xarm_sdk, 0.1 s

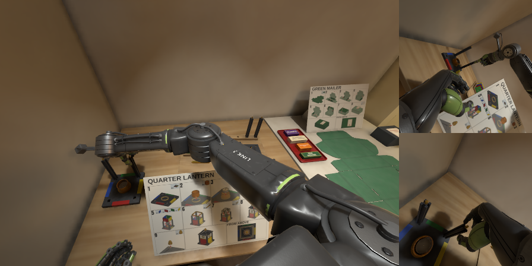R 605 42 156, 1 0 -100, 93 -37 1, 19, tips 16 24 124, 16 70 125, 6 45 67, -10 41 58, -22 41 53. L 273 100 151, 42 -90 8, -88 -39 26, 26, tips 15 -27 124, 21 -67 125, 4 -67 126, -12 -68 122, -27 -70 109. Base. Camera 96 -37 680, 67 -34 -66, -45 -89 0
right.set_servo_cartesian([604.6, 42.2, 155.9, 179.3, -0.3, 68.1])
right.set_gripper_position(168)
right.move_thumb(15.6, 23.7, 123.7)
right.move_index(15.6, 69.8, 124.9)
right.move_middle(6.4, 45.4, 66.6)
right.move_ring(-10.4, 41.4, 58.4)
right.move_little(-22.3, 41.4, 53.4)
left.set_servo_cartesian([272.6, 100.5, 151.1, 72.1, -74.1, 42.2])
left.set_gripper_position(227)
left.move_thumb(15.0, -26.6, 124.4)
left.move_index(20.9, -67.3, 125.0)
left.move_middle(4.1, -67.0, 125.7)
left.move_ring(-12.4, -68.1, 121.7)
left.move_little(-27.4, -69.8, 109.0)
base.move(0.0, 0.0, 0.0)

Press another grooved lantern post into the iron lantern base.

right.set_servo_cartesian([605.1, 42.2, 159.6, 179.3, -0.3, 68.1])
right.set_gripper_position(160)
right.move_thumb(14.8, 23.7, 124.5)
right.move_index(14.8, 69.9, 125.3)
right.move_middle(6.4, 43.4, 73.6)
right.move_ring(-9.4, 38.4, 62.4)
right.move_little(-21.3, 39.4, 58.4)
left.set_servo_cartesian([272.7, 100.6, 151.1, 72.3, -74.2, 42.0])
left.set_gripper_position(226)
left.move_thumb(15.2, -26.5, 124.4)
left.move_index(20.9, -67.2, 125.5)
left.move_ring(-12.5, -67.4, 121.7)
left.move_little(-27.4, -69.7, 108.9)
base.move(0.1, 0.0, 0.0)
